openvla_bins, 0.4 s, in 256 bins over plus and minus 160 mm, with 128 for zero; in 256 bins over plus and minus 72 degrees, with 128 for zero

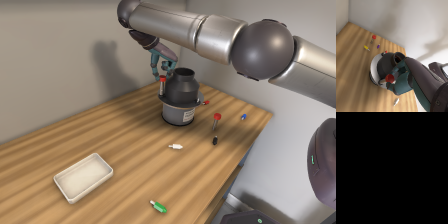R -20 -129 671, -8 81 59, 90 -19 39, 11, tips 14 29 124, 15 65 125, 7 45 63, -10 43 56, -22 42 51. Base. Camera 483, 8 -81 -58

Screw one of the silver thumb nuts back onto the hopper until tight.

128 127 128 131 93 103 39 126 113 132 126 143 132 128 128 128 128 128 128 128 128 128 128 128 128
